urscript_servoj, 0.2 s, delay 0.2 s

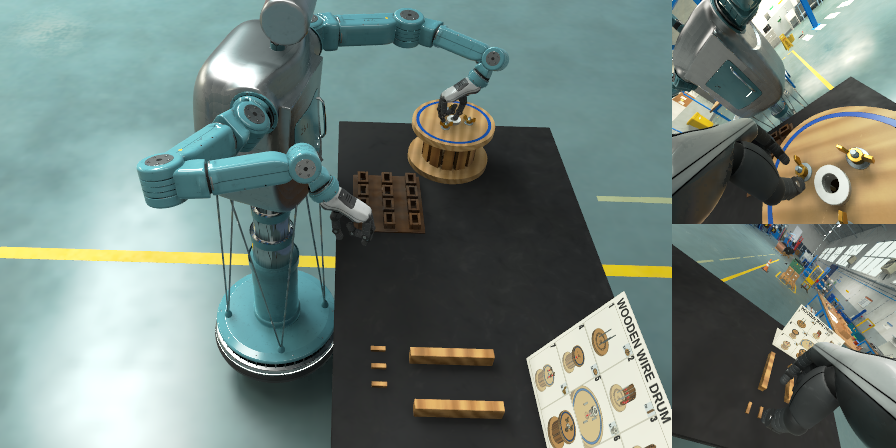R joints 61 108 -44 130 -92 62 -148, 364 -416 1164, 0 1 -100, 100 -1 0, 26, tips 16 18 124, 15 75 125, 6 43 74. L joints 93 35 -94 53 120 -109 -128, 488 295 1041, 0 0 -100, 86 51 0, 14, tips 19 -26 124, 15 -68 125, 6 -43 71. Torso joints 372. Base. Camera 582 -1382 2157, -18 70 -69, 96 28 2
servoj([1.0690, 1.8796, -0.7619, 2.2738, -1.6001, 1.0754, -2.5886]) # right
rq_move(187) # right
set_thumb([0.016, 0.018, 0.124]) # right
set_index([0.015, 0.075, 0.125]) # right
set_middle([0.006, 0.043, 0.074]) # right
servoj([1.6186, 0.6157, -1.6433, 0.9231, 2.0989, -1.9014, -2.2364]) # left
rq_move(218) # left
set_thumb([0.019, -0.026, 0.124]) # left
set_index([0.015, -0.068, 0.125]) # left
set_middle([0.006, -0.043, 0.071]) # left
set_torso([0.372])
set_base([0.000, 0.000, 0.0000])

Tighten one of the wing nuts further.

servoj([1.0697, 1.8819, -0.7630, 2.2749, -1.5993, 1.0740, -2.5891]) # right
rq_move(188) # right
set_thumb([0.015, 0.018, 0.124]) # right
servoj([1.6125, 0.4932, -1.6231, 0.5016, 2.0831, -1.9627, -2.3027]) # left
rq_move(213) # left
set_thumb([0.015, -0.026, 0.124]) # left
set_middle([0.006, -0.044, 0.074]) # left
set_base([0.000, 0.000, 0.0002])
